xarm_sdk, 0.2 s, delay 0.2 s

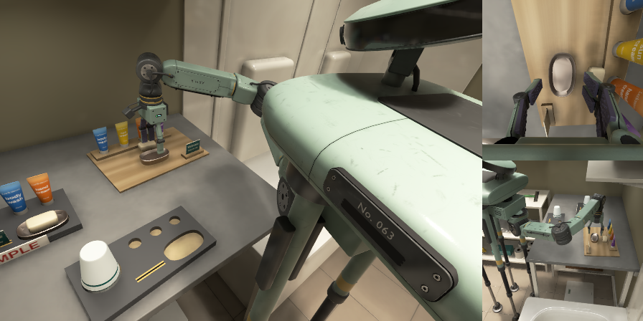R 660 273 913, 0 0 -100, 95 31 0, 72. Base. Camera -92 371 1408, 70 -41 -58, -40 -90 14
arm.set_servo_cartesian([660.5, 273.5, 913.2, 179.9, -0.2, 108.3])
arm.set_gripper_position(510)
base.move(0.0, 0.0, 0.0)

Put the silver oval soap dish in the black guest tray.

arm.set_servo_cartesian([660.4, 273.5, 895.1, 180.4, 0.3, 107.3])
